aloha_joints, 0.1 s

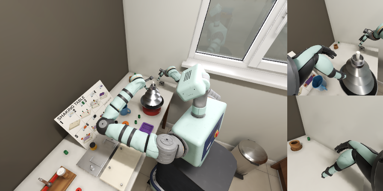R joints 37 45 3 115 60 -120 129, 581 -366 158, 50 28 -82, 48 -88 -1, 78, tips 13 -6 105, 18 85 105, 3 84 105. L joints 95 48 -49 113 97 -84 106, 476 -46 296, -13 -51 -85, -96 29 -3, 61, tips 13 -2 105, 18 -76 106, 4 -76 105. Torso joints 186. Base. Camera -19 501 898, 49 -54 -69, -73 -68 0
[1.651, 0.829, -0.848, 1.980, 1.698, -1.464, 1.850, 0.76, 0.013, -0.002, 0.105, 0.018, -0.076, 0.106, 0.004, -0.076, 0.105, 0.647, 0.781, 0.058, 2.004, 1.051, -2.096, 2.254, 0.97, 0.013, -0.006, 0.105, 0.018, 0.085, 0.105, 0.003, 0.084, 0.105, 0.186, 0.000, 0.000, 0.000]

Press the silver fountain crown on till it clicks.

[1.628, 0.918, -0.802, 1.980, 1.782, -1.458, 1.760, 0.76, 0.013, -0.002, 0.105, 0.018, -0.076, 0.105, 0.004, -0.076, 0.105, 0.630, 0.757, 0.039, 1.944, 0.933, -2.101, 2.336, 0.97, 0.013, -0.006, 0.105, 0.018, 0.085, 0.105, 0.003, 0.085, 0.105, 0.186, 0.000, 0.000, -0.001]
